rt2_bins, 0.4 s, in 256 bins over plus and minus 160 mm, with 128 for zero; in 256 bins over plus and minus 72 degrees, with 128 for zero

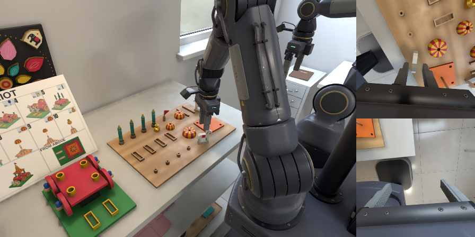R 251 -320 262, 0 0 -100, 0 -100 0, 110. L 388 14 102, 1 0 -100, 89 -45 1, 30. Base. Camera -23 580 600, 57 -59 -57, -71 -71 3

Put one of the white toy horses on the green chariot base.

0 128 128 128 128 128 128 0 127 129 104 128 129 126 185 128 128 128
